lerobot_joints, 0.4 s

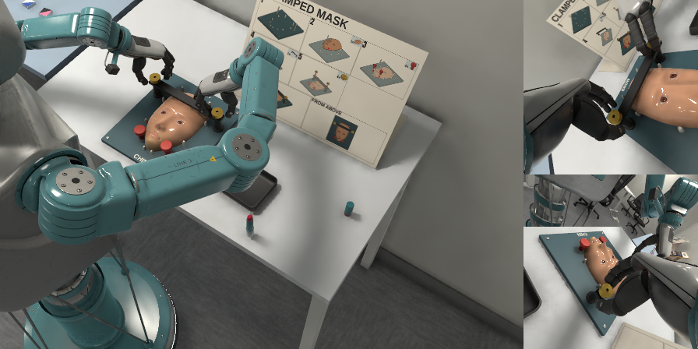R joints 74 16 -75 61 105 -81 -83, 490 -52 77, 0 0 -100, -52 85 0, 37, tips 15 21 124, 24 73 125, 6 73 125. L joints 35 35 -46 122 25 -84 40, 449 136 77, 0 0 -100, -96 28 0, 38, tips 15 -20 125, 24 -73 125, 6 -73 125. Torso joints 350. Base. Camera -46 -733 1154, 38 38 -84, 72 -69 2
{"right_j1.pos": 73.8, "right_j2.pos": 16.5, "right_j3.pos": -75.0, "right_j4.pos": 60.9, "right_j5.pos": 104.5, "right_j6.pos": -81.0, "right_j7.pos": -83.0, "right_grip.pos": 38, "right_thumb_x.pos": 14.6, "right_thumb_y.pos": 20.9, "right_thumb_z.pos": 124.1, "right_index_x.pos": 24.3, "right_index_y.pos": 72.6, "right_index_z.pos": 125.0, "right_middle_x.pos": 6.3, "right_middle_y.pos": 72.9, "right_middle_z.pos": 125.0, "left_j1.pos": 35.4, "left_j2.pos": 35.3, "left_j3.pos": -45.6, "left_j4.pos": 122.4, "left_j5.pos": 24.9, "left_j6.pos": -83.9, "left_j7.pos": 40.3, "left_grip.pos": 39, "left_thumb_x.pos": 14.8, "left_thumb_y.pos": -20.5, "left_thumb_z.pos": 124.5, "left_index_x.pos": 23.7, "left_index_y.pos": -73.2, "left_index_z.pos": 125.3, "left_middle_x.pos": 6.1, "left_middle_y.pos": -73.1, "left_middle_z.pos": 124.8, "t1.pos": 349.9, "forward.pos": 0.0, "left.pos": 0.0, "turn_left.pos": 0.0}

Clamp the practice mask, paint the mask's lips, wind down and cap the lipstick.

{"right_j1.pos": 75.2, "right_j2.pos": 12.1, "right_j3.pos": -75.3, "right_j4.pos": 53.6, "right_j5.pos": 105.1, "right_j6.pos": -87.6, "right_j7.pos": -93.3, "right_grip.pos": 27, "right_thumb_x.pos": 14.7, "right_thumb_y.pos": 27.0, "right_thumb_z.pos": 124.1, "right_index_x.pos": 23.6, "right_index_y.pos": 67.0, "right_index_z.pos": 125.0, "right_middle_x.pos": 6.3, "right_middle_y.pos": 67.3, "right_middle_z.pos": 125.0, "left_j1.pos": 35.3, "left_j2.pos": 35.0, "left_j3.pos": -45.7, "left_j4.pos": 122.5, "left_j5.pos": 24.2, "left_j6.pos": -84.5, "left_j7.pos": 41.0, "left_grip.pos": 26, "left_thumb_x.pos": 14.9, "left_thumb_y.pos": -27.7, "left_thumb_z.pos": 124.5, "left_index_x.pos": 23.7, "left_index_y.pos": -65.8, "left_index_z.pos": 125.3, "left_middle_x.pos": 6.1, "left_middle_y.pos": -65.5, "left_middle_z.pos": 125.6, "t1.pos": 349.9, "forward.pos": 0.0, "left.pos": 0.2, "turn_left.pos": 0.0}
